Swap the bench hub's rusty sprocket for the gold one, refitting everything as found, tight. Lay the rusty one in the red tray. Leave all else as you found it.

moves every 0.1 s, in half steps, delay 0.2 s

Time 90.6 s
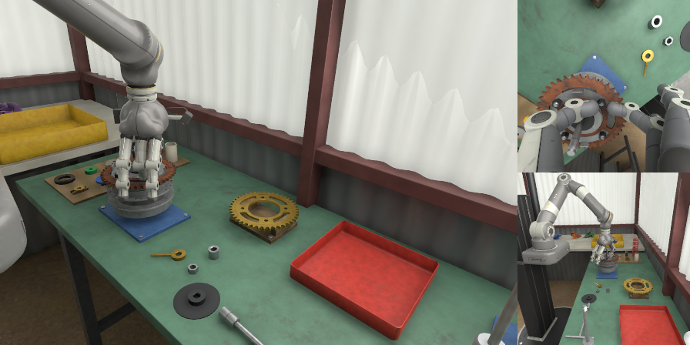C526 R440592429500600500490500400013t500480658i530601673m500516660r470602673e358472407

R500502500500608500500i500508494r500508494
R499500502500606500500i500506495r500506495
R499500502500606500500i500504497
R500502500502608501500r500502498
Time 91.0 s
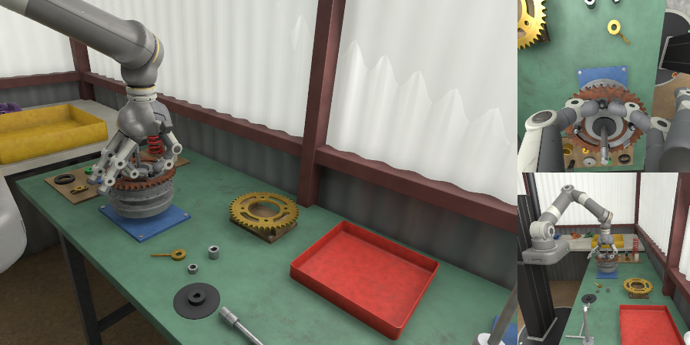C526 R440592429501600500419500441013t500481658i530620661m500517660r470621661e348488416

R502502501502586501500i500502499e489552521
R502500501500542500500r500503497
hold
Ri500501499
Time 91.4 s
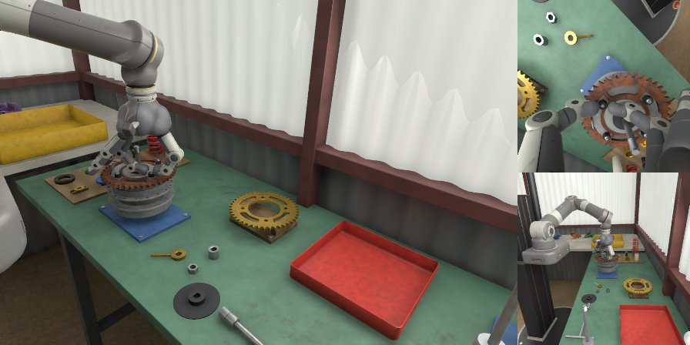C526 R440592429501600500400501508013t500481658i530624657m500517660r470622659e343504422

Rr500504496
Rt500505500i500502498m500495500r500503497
hold
R501500498500496500500t500505500m500495500
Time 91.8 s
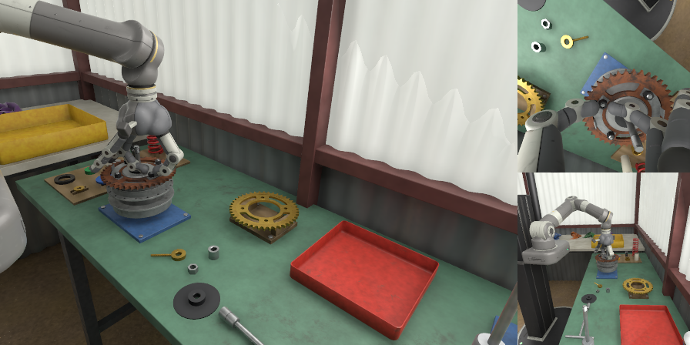C526 R440592429500600500402500518013t500481658i530623659m500517660r470622659e343505423

R499500497500490500500t500500499m500498500r500503497
R498500499500466500500t500502498i500501499m500494497r500502498
R499500497500428500500t500506496i500498502m500489494r500499501
R501500498500402500500t500506496i500495504m500491495r500496503
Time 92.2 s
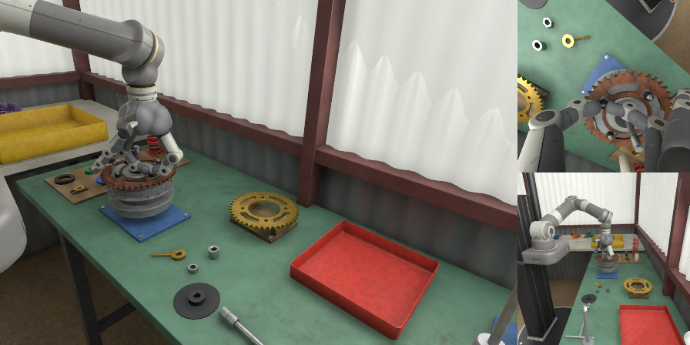C526 R440592429501600500401501514007t500484659i530622659m500513661r470621660e343504422

R501500498499394502500t500508496i500494505m500490495r500495504
R501500498500392500500i500495504m500489494r500495504
R501500498500392500500t500509495i500497502r500494505
R499500497500392500500i500497502m500488493
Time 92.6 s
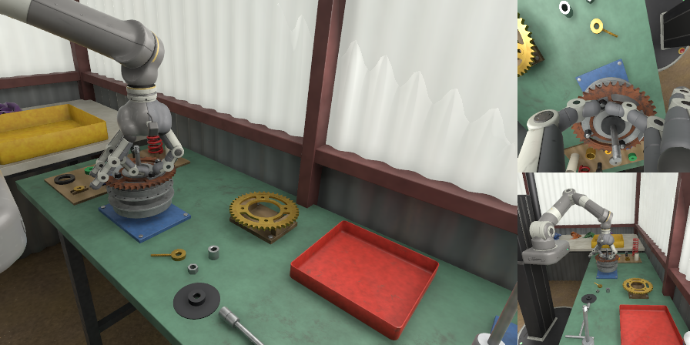C526 R440592429500600500414500450006t500483659i530616664m500512660r470617664e348490417

R499500497500392500500i500497502m500487492
R499500497500392500500t500510494i500494504m500486492r500498501
R499500497500392500500i500494504r500498502
R499500497500414500500i500494504r500496502
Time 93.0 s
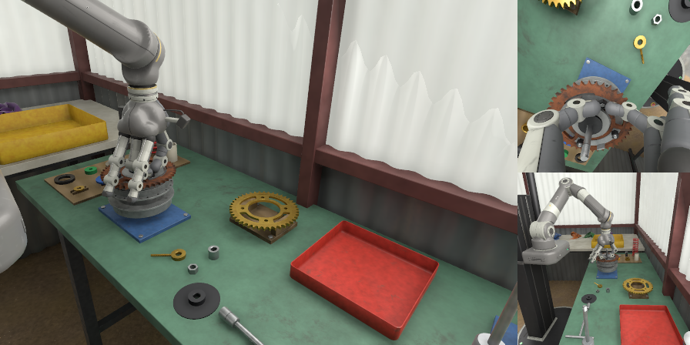C526 R441592429500600500480500402006t500483659i530612667m500512660r470612668e357474408

R499500497500458500500i500495503m500486491r500494503
Rr500494504
Rr500493504
Ri500498501r500494503
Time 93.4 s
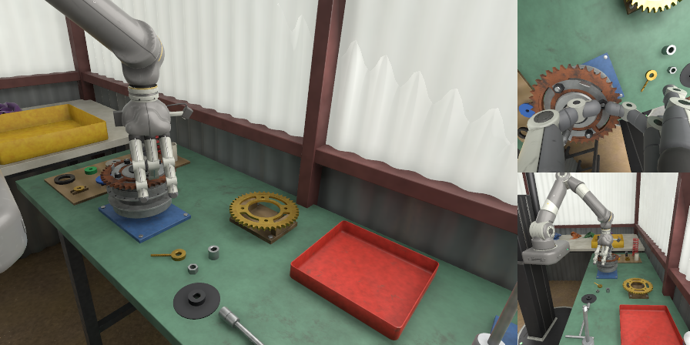C526 R441592429500600501540501408006t500483659i530605672m500512660r470606671e366464401

Rt500506497m500492496r500498501
Rt500501500i500501500m500499500r500504498
R497500497498506499500t500499500m500501500r500505497
R497502497498512499500t500497500m500503500
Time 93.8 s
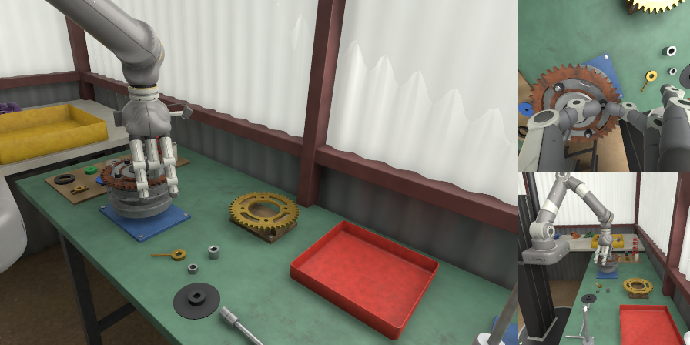C526 R441592429500600501540501408006t500483659i530603673m500512661r470600675e366464401

R499502497500534500500t500496500m500504500
R501500498500572500500i500501499
R500500500500600500500i500502498m500502500
R497500501500608500500i500505496m500502500r500504498
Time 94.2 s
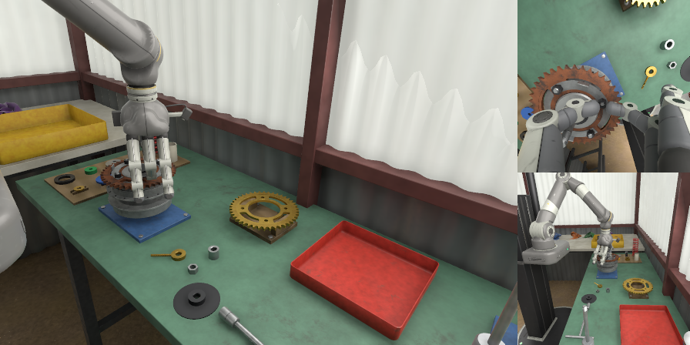C526 R440592429500600500528500404010t500481659i530605673m500515661r470604672e363466403

R500500500500608500500t500501499i500515490r500510494
R500500500500608500500i500514491r500514490
R499500502500606500500i500517487r500513490
R499502502500608500500i500511491m500500499r500510492e469570533
